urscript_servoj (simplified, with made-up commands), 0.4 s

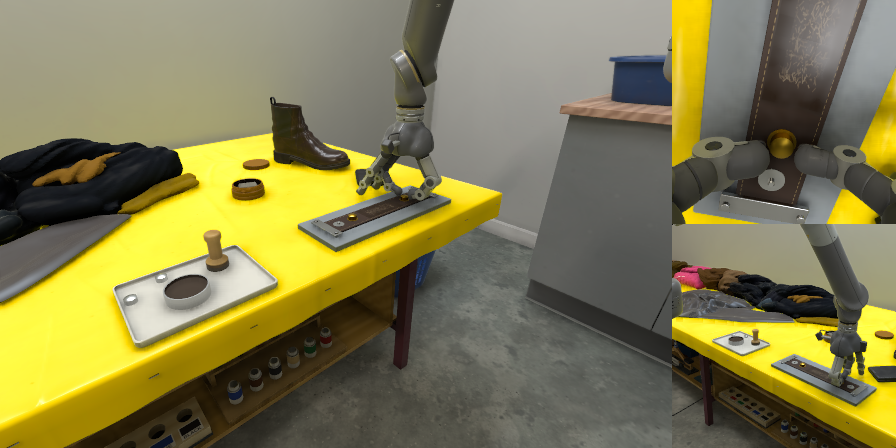R joints 39 65 -6 85 1 36 -49, 496 -414 25, 0 0 -100, 98 -18 0, 17, tips 0 -23 157, 30 106 171, 0 18 159, -30 102 173. Torso joints 857. Base. Camera 233 342 338, 46 -77 -44, -86 -51 -2
servoj([0.6878, 1.1358, -0.0984, 1.4777, 0.0102, 0.6213, -0.8578])
rq_move(227)
set_thumb([0.000, -0.023, 0.157])
set_index([0.030, 0.106, 0.171])
set_middle([0.000, 0.018, 0.159])
set_ring([-0.030, 0.102, 0.173])
set_torso([0.857])
set_base([0.000, 0.000, 0.0000])

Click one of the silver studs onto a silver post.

servoj([0.6666, 1.0639, -0.0865, 1.5335, -0.0253, 0.6372, -0.9019])
rq_move(220)
set_thumb([0.000, -0.024, 0.157])
set_index([0.030, 0.124, 0.157])
set_middle([0.000, 0.021, 0.160])
set_ring([-0.030, 0.122, 0.158])
set_base([0.000, 0.000, -0.0001])
